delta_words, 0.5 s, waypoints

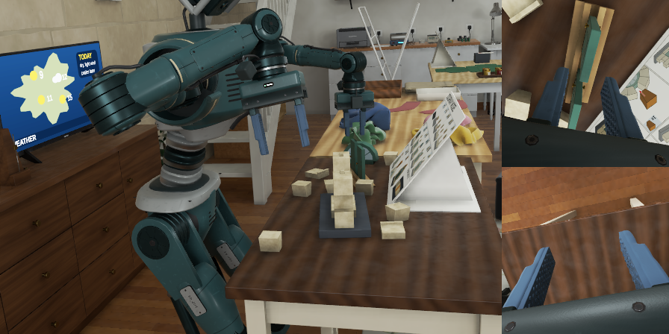R 42 233 1009, 13 96 -23, -95 19 24, 66. L 290 376 1736, -1 100 0, 100 1 4, 34. Base. Camera 522, -2 26 97, 100 7 0

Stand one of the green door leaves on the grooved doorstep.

R right 0 L down 36 away 16 ccw 1
